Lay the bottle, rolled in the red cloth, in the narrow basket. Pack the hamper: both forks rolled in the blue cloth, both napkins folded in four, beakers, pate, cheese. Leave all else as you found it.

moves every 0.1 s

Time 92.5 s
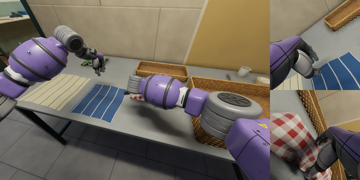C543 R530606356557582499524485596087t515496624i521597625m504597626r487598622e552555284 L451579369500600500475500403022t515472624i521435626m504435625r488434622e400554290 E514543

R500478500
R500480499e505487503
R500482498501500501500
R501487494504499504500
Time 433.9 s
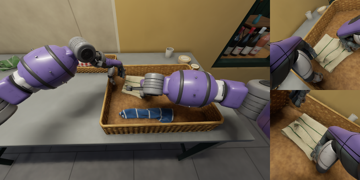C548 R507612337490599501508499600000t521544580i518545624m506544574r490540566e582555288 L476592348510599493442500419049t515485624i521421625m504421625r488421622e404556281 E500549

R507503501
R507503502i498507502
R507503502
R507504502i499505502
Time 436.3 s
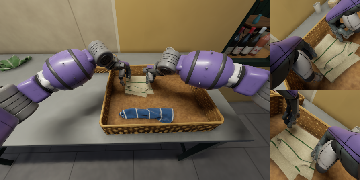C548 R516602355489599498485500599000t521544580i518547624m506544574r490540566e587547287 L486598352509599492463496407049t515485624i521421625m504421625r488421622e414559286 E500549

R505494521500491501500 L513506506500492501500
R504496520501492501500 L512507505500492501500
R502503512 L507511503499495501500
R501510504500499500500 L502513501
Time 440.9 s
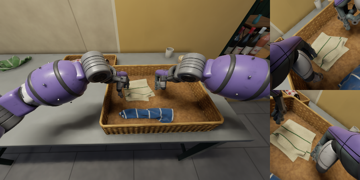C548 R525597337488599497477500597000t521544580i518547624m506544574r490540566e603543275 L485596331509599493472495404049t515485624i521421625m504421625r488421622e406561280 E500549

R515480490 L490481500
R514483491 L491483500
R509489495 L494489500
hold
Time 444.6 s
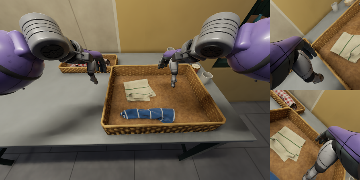C548 R531572333499600503473497596096t515488623i521605624m504606626r488607622e605531274 L461572332501600503477503403055t515488624i521418625m504418625r488418622e391547272 E500549

R500500500 B502510500
B502511500
B503512501
B503514501
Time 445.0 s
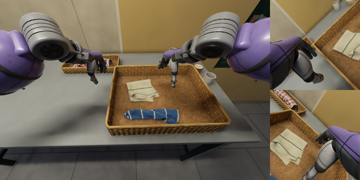C548 R531572333499600503473497596096t515488623i521605624m504606626r488607622e605531274 L461572332501600503477503403055t515488624i521418625m504418625r488418622e391547272 E500549

B503516500
B503518500
B504519500
B504520500
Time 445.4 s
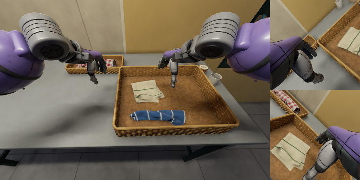C548 R531572333499600503473497596096t515488623i521605624m504606626r488607622e605531274 L461572332501600503477503403055t515488624i521418625m504418625r488418622e391547272 E500549

B504521500
B505523501
B505525501
B505526500
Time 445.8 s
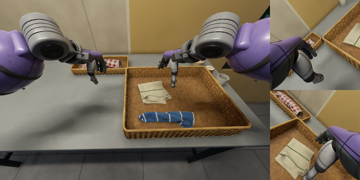C548 R531572333499600503473497596096t515488623i521605624m504606626r488607622e605531274 L461572332501600503477503403055t515488624i521418625m504418625r488418622e391547272 E500549

B505527500
B506528500
B506529501
B506530501
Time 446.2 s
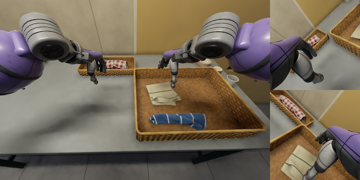C548 R531572333499600503473497596096t515488623i521605624m504606626r488607622e604531275 L461572332501600503477503403055t515488624i521418625m504418625r488418622e389547272 E500549

B506532500
B506533500
B506533501
B507534501
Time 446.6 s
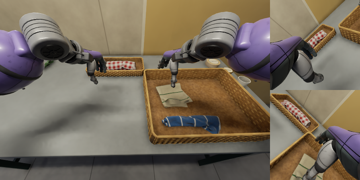C548 R531572333499600503473497596096t515488623i521605624m504606626r488607622e604531274 L461572332501600503477503403055t515488624i521418625m504418625r488418622e389547272 E500549

B507536500
B507537500
B507538501
B508538501
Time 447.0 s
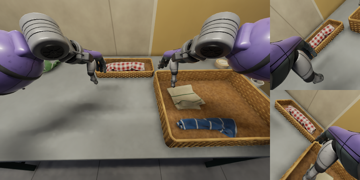C548 R531572333499600503473497596096t515488623i521605624m504606626r488607622e605531274 L461572332501600503477503403055t515488624i521418625m504418625r488418622e391547272 E500549

B508538500
B508539500
B507539501
B508540501
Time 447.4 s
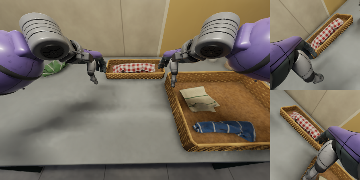C548 R531572333499600503473497596096t515488623i521605624m504606626r488607622e603531274 L461572332501600503477503403055t515488624i521418625m504418625r488418622e389547272 E500549

B508540501
B508541500
B508542500
B508542501
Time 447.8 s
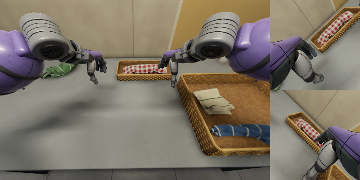C548 R531572333499600503473497596096t515488623i521605624m504606626r488607622e605531274 L461572332501600503477503403055t515488624i521418625m504418625r488418622e391547272 E500549

B508541501
B508541501
B508541500
B508541501
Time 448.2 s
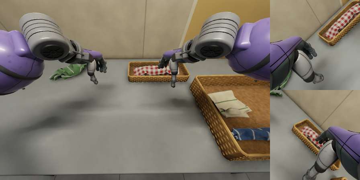C548 R531572333499600503473497596096t515488623i521605624m504606626r488607622e605531274 L461572332501600503477503403055t515488624i521418625m504418625r488418622e391547272 E500549

B508541501
B508541501
B508540500
B508540500
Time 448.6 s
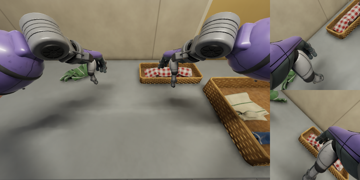C548 R531572333499600503473497596096t515488623i521605624m504606626r488607622e605531274 L461572332501600503477503403055t515488624i521418625m504418625r488418622e391547272 E500549

B508540501
B508539501
B508539501
B507538500
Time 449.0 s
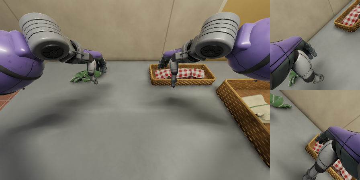C548 R531572333499600503473497596096t515488623i521605624m504606626r488607622e605531274 L461572332501600503477503403055t515488624i521418625m504418625r488418622e391547272 E500549

B507538500
B507537500
B507536501
B507536501
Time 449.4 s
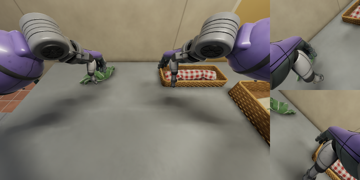C548 R531572333499600503473497596096t515488623i521605624m504606626r488607622e605531274 L461572332501600503477503403055t515488624i521418625m504418625r488418622e391547272 E500549

B507535501
B507534500
B507533500
B506531500
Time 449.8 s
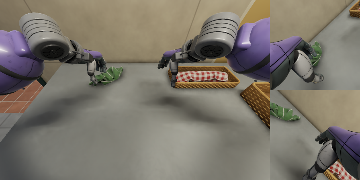C548 R531572333499600503473497596096t515488623i521605624m504606626r488607622e604531274 L461572332501600503477503403055t515488624i521418625m504418625r488418622e389547272 E500549

B506530501
B506529501
B505528501
B505527500
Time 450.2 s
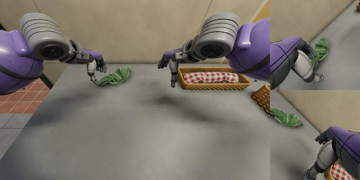C548 R531572333499600503473497596096t515488623i521605624m504606626r488607622e605531274 L461572332501600503477503403055t515488624i521418625m504418625r488418622e391547272 E500549

B505525500
B505524500
B504522500
B504521500
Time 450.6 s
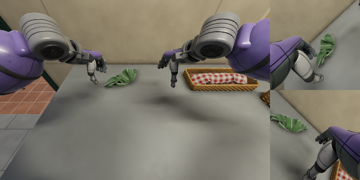C548 R531572333499600503473497596096t515488623i521605624m504606626r488607622e605531274 L461572332501600503477503403055t515488624i521418625m504418625r488418622e391547272 E500549

B504520501
B504519501
B503517500
B503515500
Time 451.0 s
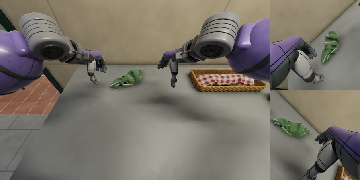C548 R531572333499600503473497596096t515488623i521605624m504606626r488607622e605531274 L461572332501600503477503403055t515488624i521418625m504418625r488418622e390547272 E500549

B503514500
B503512500
B502511500
B501509500
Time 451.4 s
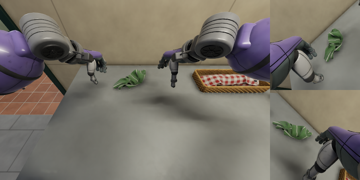C548 R531572333499600503473497596096t515488623i521605624m504606626r488607622e605531274 L461572332501600503477503403055t515488624i521418625m504418625r488418622e391547272 E500549

B501507500
B501506500
B501504500
L500500500 B501502500
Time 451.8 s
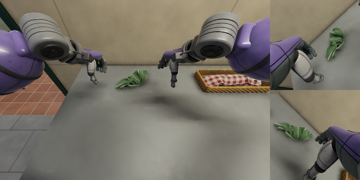C548 R531572333499600503473497596096t515488623i521605624m504606626r488607622e605531274 L461572332501600503477503403055t515488624i521418625m504418625r488418622e391547272 E500549

hold
hold
hold
hold
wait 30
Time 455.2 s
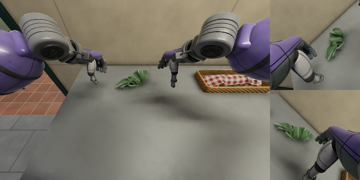C548 R531572333499600503473497596096t515488623i521605624m504606626r488607622e605531274 L461572332501600503477503403055t515488624i521418625m504418625r488418622e391547272 E500549

R501500500t500504501i500497501m500499500r500499500 L503503505503505498500t500498500i500501500m500501500r500501500
R502501501t500512502i500490501m500494500r500493500 L506506511506510495500t500493500i500507500m500506500r500507500
R503502501t500517502i500485501m500489500r500488500 L508507514507512494500t500488500i500512500m500512500r500512500
R503501501t500514501i500488500m500489500r500489500 L508507514507512494500t500489500i500512500m500512500r500512500
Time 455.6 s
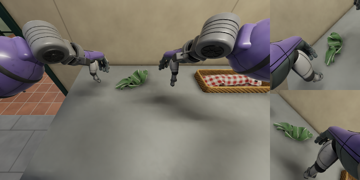C548 R531572334499600503473497596084t515499625i521595626m504600626r488600622e606532274 L463574336507599509466511407042t515482624i521425626m504424625r487424622e390549270 E500549

R503501501t500511500i500489500m500489500r500489500 L508507513507511494500t501500500i500501500m500501500r500505500
R503501501t500503500i500496500m500488500r500489500 L508507513507511494500t501496499i500503499m500500499r500505500
R503502501t500505500i500496500m500490500r500490500 L508508513507512494500t501500500i500503500m500502500r500502500
R503501501i500496500m500495500r500496500 L508508513507512494500t500497500i500505500r500503500
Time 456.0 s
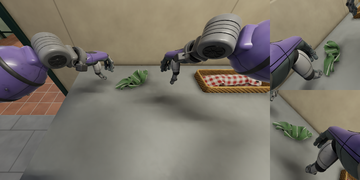C548 R533573334499600503473497596064t515508625i521586626m504587626r488587622e606532273 L467577341517597516454522414033t515477624i521430625m504428625r488432622e389553267 E500549

R503501501t500503500m500497500r500497500 L508507514507512494500t499497501m500504501r500501500
R503501501t500499500i500499500 L508507514507512494500m500503500
R503502501t500506499i500497499m500497499 L508507513507511494500t500495499i500503499
R503501501t500500499i500499500m500499500 L508508513507511494500t500498500i499500500
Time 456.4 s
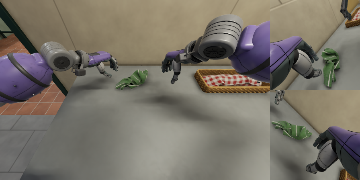C548 R534573334499600503473497596056t515511625i521582625m504582625r488583622e607532272 L471580348530593522441536428024t515473624i521434625m504433625r488433622e391556267 E500549

R503501500t501507500i500496500m500498500 L507509514507512494500i500499500
R503501501t500498500i500501500m500501500 L507508514507512494500
R503502501 L508508514507512494500
R503501501 L508507514507512495500
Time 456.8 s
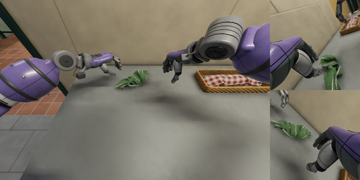C548 R535574335499600503473497596053t515513624i521581625m504582625r488583622e608532271 L475583354542587525433548444024t515472625i521433625m504433625r488433622e395560270 E500549

R503501501 L508507515508512495500
R503501501 L508508514508511494500
R503501500 L507508513507511494500
R502501500 L507509512507511495500
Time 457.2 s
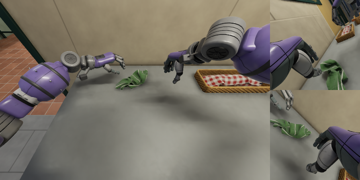C548 R537574335499600503473497596055t515512624i521582625m504582625r488583622e608533270 L478586360554580526430560461024t515472625i521433625m504433625r488433622e405568274 E500549

L508509509505507497500
R501501501 L508510506
L507509505
L507510504
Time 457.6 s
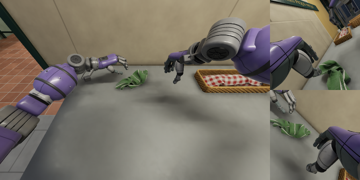C548 R537575335499600503473497596055t515512624i521582625m504582625r488583622e608533270 L482590364558578526429563468024t515472625i521433625m504433625r488433622e412571277 E500549

L508510504
L507510503e506501504
L507510503e506500504
L507509503
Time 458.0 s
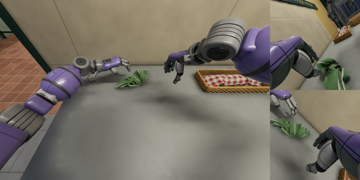C548 R537575335499600503473497596055t515512624i521582625m504582625r488583622e608533270 L485595365557578526429563468024t515472625i521433625m504433625r488433622e415572279 E500549

L504506502
hold
L500500500
hold
L500501500
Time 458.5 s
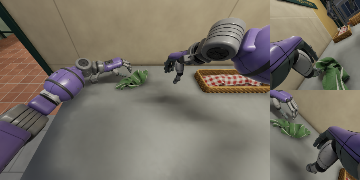C548 R537575335499600503473497596055t515512624i521582625m504582625r488583622e608533270 L486596366557578526429563468024t515472625i521433625m504433625r488433622e416573279 E500549

L500504501
L501508502
L501509502
L501509502
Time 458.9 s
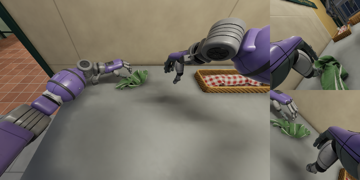C548 R537575335499600503473497596055t515512624i521582625m504582625r488583622e608533270 L486599366557578526429563468024t515472625i521433625m504433625r488433622e418574279 E500549

L502506501
L504503501
L504502501
L505501501
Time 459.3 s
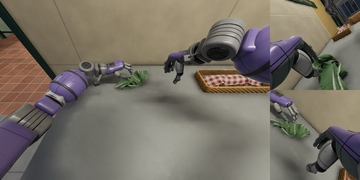C548 R537575335499600503473497596055t515512624i521582625m504582625r488583622e608533270 L488601367557578526429563468024t515472625i521433625m504433625r488433622e420574280 E500549

L505501501
L505501502
L505501502
L506501502
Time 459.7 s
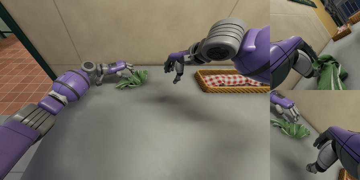C548 R537575335499600503473497596055t515512624i521582625m504582625r488583622e608533270 L490601367557578526429563468024t515472625i521433625m504433625r488433622e422575281 E500549

L505501502
L506501502
L506501501
L506500501
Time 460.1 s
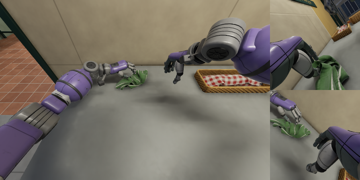C548 R537575335499600503473497596055t515512624i521582625m504582625r488583622e608533270 L493602368557578526429563468024t515472625i521433625m504433625r488433622e424575282 E500549

L506500502
L506501502
hold
L501500500
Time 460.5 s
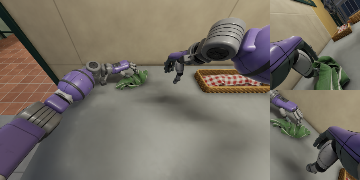C548 R537575335499600503473497596055t515512624i521582625m504582625r488583622e608533270 L495602369557578526429563468024t515472625i521433625m504433625r488433622e425575282 E500549

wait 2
Lt500497500i500502500m500502500r500503500
L500501500t500495500i500504500m500505500r500505500
L500502499t500496500
L500502499t500495500i500504500m500505500r500505500
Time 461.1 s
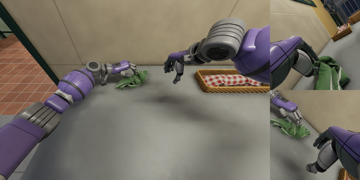C548 R537575335499600503473497596055t515512624i521582625m504582625r488583622e608533270 L495602369557578526429563468018t515469625i521436625m504437625r488437622e425575282 E500549

L499501499t500495500i500504500m500505500r500505500
L498501499t500495500i500504500m500505500r500505500
Lt500495500i500504500m500505500r500505500
L499502500t500495500i500504500m500505500r500505500
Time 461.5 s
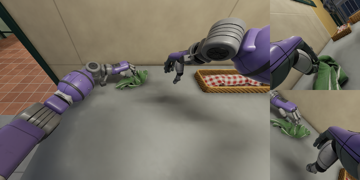C548 R537575335499600503473497596055t515512624i521582625m504582625r488583622e608533270 L494603368557578526429563468007t515463625i521441625m504443625r488443622e425575282 E500549

L498502500t500495500i500504500m500505500r500505500
L498502499t500494500i500505500m500505500r500505500
Lt500494500i500505500m500505500r500505500
L500500500t500493499i500506499m500506499r500505500
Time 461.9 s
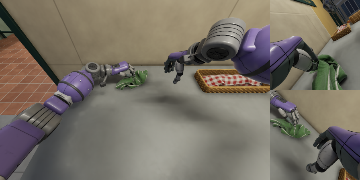C548 R537575335499600503473497596055t515512624i521582625m504582625r488583622e608533270 L494603368557578526429563468000t515460626i521445626m504447627r487450622e425575281 E500549

Lt500497499i500507499m500506499
Lt500497498i499508498m500506498
Lt500494498i499505499m500504498
Lt501483496i499505498m500505498
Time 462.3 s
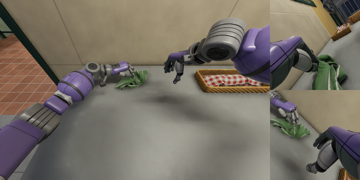C548 R537575335499600503473497596055t515512624i521582625m504582625r488583622e608533270 L494603368557578526429563468000t515463626i521449626m504450627r487453622e425575282 E500549

Lt502476493i499508496m501506496
Lt502473491i499511495m501508496
hold
hold
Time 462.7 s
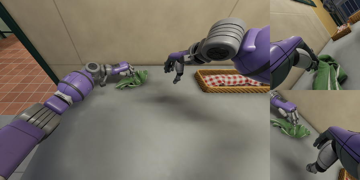C548 R537575335499600503473497596055t515512624i521582625m504582625r488583622e608533270 L494603368557578526429563468000t515458626i522447626m503448628r487453622e425575282 E500549

L499497499
L498493498t502476491i498513495
L497492499
L497492499
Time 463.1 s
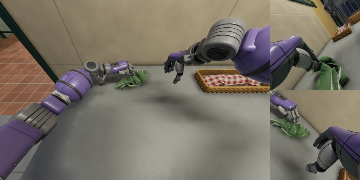C548 R537575335499600503473497596055t515512624i521582625m504582625r488583622e608533270 L493601368557578526429563468000t515458626i520446626m503448628r487453622e423575281 E500549

L497492499
L497492498
L497492498
L497492499
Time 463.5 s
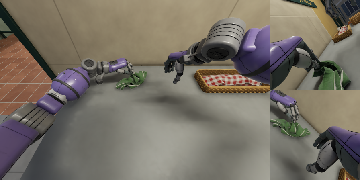C548 R537575335499600503473497596055t515512624i521582625m504582625r488583622e608533270 L491597367557578526429563468000t515456625i520445627m503448628r487453622e421574281 E500549

L497492499
L497493499e493495501
L498495499
hold
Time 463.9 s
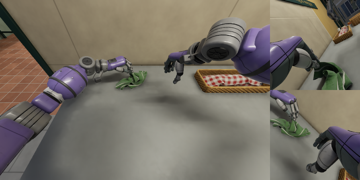C548 R537575335499600503473497596055t515512624i521582625m504582625r488583622e608533270 L490595366557578526429563468000t515456625i520445627m503448628r487453622e418572281 E500549

hold
hold
L499493498
L498486496t502479492
L497482496t502480493i500514495
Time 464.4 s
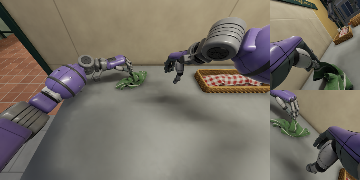C548 R537575335499600503473497596055t515512624i521582625m504582625r488583622e608533270 L490591366557578526429563468000t515456625i520445627m503448628r487453622e417571280 E500549

L498483495i500513495
L498483495t501481493m501509495
L497483496
L497482496t500482493
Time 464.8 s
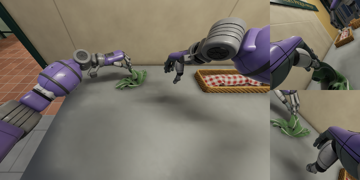C548 R537575335499600503473497596055t515512624i521582625m504582625r488583622e608533270 L489585364557578526429563468000t516455625i522445627m503448627r487453622e413569280 E500549

L497483495
L498483494
L497482494
L498481493e488488499
